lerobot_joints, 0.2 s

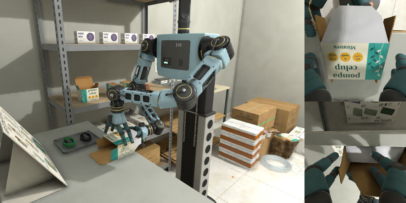R joints 12 20 -91 79 -76 -90 31, 382 -87 40, 99 -12 0, 12 99 0, 70, tips 19 -43 131, 19 43 131, -19 43 131, -19 -43 131. L joints 46 0 -67 72 42 -93 -29, 442 -44 70, 0 0 -100, 0 100 0, 112, tips 18 87 118, 19 -86 119, -19 -87 118, -19 88 118. Torso joints 792. Base. Camera 914 724 509, -64 -72 -28, -75 67 1
{"right_j1.pos": 12.1, "right_j2.pos": 20.3, "right_j3.pos": -90.6, "right_j4.pos": 78.7, "right_j5.pos": -76.3, "right_j6.pos": -90.1, "right_j7.pos": 31.1, "right_grip.pos": 62, "right_thumb_x.pos": 18.5, "right_thumb_y.pos": -42.9, "right_thumb_z.pos": 131.0, "right_index_x.pos": 18.6, "right_index_y.pos": 43.1, "right_index_z.pos": 131.3, "right_middle_x.pos": -18.6, "right_middle_y.pos": 42.6, "right_middle_z.pos": 131.1, "right_ring_x.pos": -18.6, "right_ring_y.pos": -42.9, "right_ring_z.pos": 131.2, "left_j1.pos": 46.1, "left_j2.pos": 0.5, "left_j3.pos": -67.0, "left_j4.pos": 71.8, "left_j5.pos": 41.6, "left_j6.pos": -92.5, "left_j7.pos": -29.1, "left_grip.pos": 100, "left_thumb_x.pos": 18.1, "left_thumb_y.pos": 87.1, "left_thumb_z.pos": 118.4, "left_index_x.pos": 18.6, "left_index_y.pos": -86.4, "left_index_z.pos": 118.6, "left_middle_x.pos": -18.6, "left_middle_y.pos": -86.8, "left_middle_z.pos": 118.4, "left_ring_x.pos": -18.6, "left_ring_y.pos": 87.7, "left_ring_z.pos": 118.0, "t1.pos": 792.3, "forward.pos": 0.0, "left.pos": 0.0, "turn_left.pos": 0.0}

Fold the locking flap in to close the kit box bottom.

{"right_j1.pos": 12.1, "right_j2.pos": 20.3, "right_j3.pos": -90.6, "right_j4.pos": 78.6, "right_j5.pos": -76.3, "right_j6.pos": -90.1, "right_j7.pos": 31.2, "right_grip.pos": 63, "right_thumb_x.pos": 18.5, "right_thumb_y.pos": -43.0, "right_thumb_z.pos": 131.0, "right_index_x.pos": 18.6, "right_index_y.pos": 43.4, "right_index_z.pos": 131.3, "right_middle_x.pos": -18.6, "right_middle_y.pos": 43.4, "right_middle_z.pos": 131.1, "right_ring_x.pos": -18.6, "right_ring_y.pos": -42.6, "right_ring_z.pos": 131.2, "left_j1.pos": 45.7, "left_j2.pos": -0.2, "left_j3.pos": -67.6, "left_j4.pos": 69.9, "left_j5.pos": 41.2, "left_j6.pos": -91.0, "left_j7.pos": -30.1, "left_grip.pos": 100, "left_thumb_x.pos": 18.1, "left_thumb_y.pos": 84.2, "left_thumb_z.pos": 119.3, "left_index_x.pos": 18.6, "left_index_y.pos": -81.8, "left_index_z.pos": 121.1, "left_middle_x.pos": -18.6, "left_middle_y.pos": -82.2, "left_middle_z.pos": 121.0, "left_ring_x.pos": -18.6, "left_ring_y.pos": 83.7, "left_ring_z.pos": 120.1, "t1.pos": 792.3, "forward.pos": -0.1, "left.pos": 0.1, "turn_left.pos": 0.0}
